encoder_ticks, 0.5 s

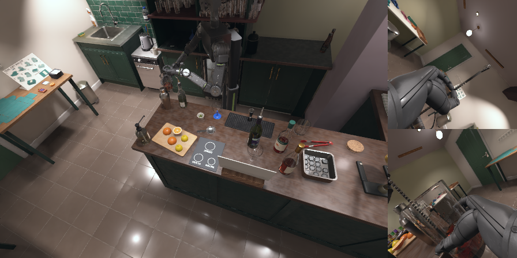R joints 24 36 -55 95 -17 2 140, 521 -16 110, 10 98 -18, 100 -9 3, 81, tips 12 -9 103, 17 91 103, 2 90 106, -12 89 103, -23 88 85. L joints 9 19 -36 121 -29 -24 146, 507 -3 280, 43 -87 23, -90 -44 4, 0, tips 16 -33 90, 16 -46 91, 5 -38 53, -9 -36 47, -18 -35 43. Torso joints 924. Base. Camera 537 1416 1141, -8 -61 -79, -96 26 -10
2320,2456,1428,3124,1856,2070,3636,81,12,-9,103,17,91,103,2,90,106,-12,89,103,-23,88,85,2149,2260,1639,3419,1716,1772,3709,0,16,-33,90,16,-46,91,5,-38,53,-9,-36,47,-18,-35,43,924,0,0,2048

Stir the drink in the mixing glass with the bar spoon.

2319,2459,1428,3129,1856,2068,3636,72,13,27,103,17,64,107,4,71,107,-10,76,105,-23,88,85,2229,2210,1621,3317,1710,1783,3722,1,16,-37,88,17,-41,88,5,-37,53,-9,-36,47,-18,-35,43,924,0,0,2048
